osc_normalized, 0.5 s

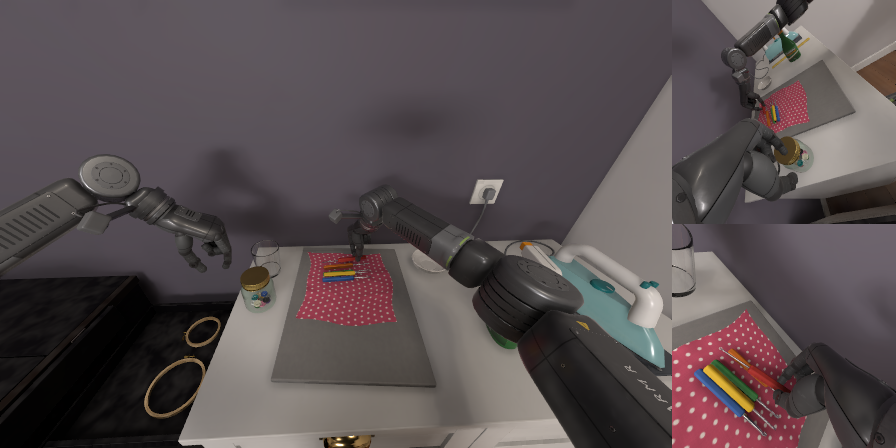R 676 -33 265, -17 -4 -99, 93 32 -17, 0, tips 15 36 124, 17 57 125, 7 45 63, -10 43 56, -22 42 51. L 491 281 382, 0 0 -100, -28 96 0, 17, tips 15 -25 124, 15 -69 125, 6 -43 74, -10 -40 66, -21 -39 59. Base. Camera 142 6 706, 85 4 -52, 4 -100 0

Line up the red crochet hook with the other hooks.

[-0.112, -0.015, -0.063, -0.058, 0.116, -0.227, 1.00, 0.000, 0.000, 0.000, 0.000, 0.000, 0.000, 0.000, 0.000, 0.000, 0.000, 0.000, 0.000, 0.000, 0.000, 0.000, 0.000, 0.000, 0.000, 0.000, 0.000, 0.000, 0.66, 0.000, 0.000, 0.000, 0.000, 0.000, 0.000, 0.000, 0.000, 0.000, 0.000, 0.000, 0.000, 0.000, 0.000, 0.000, 0.000, 0.000, 0.000]
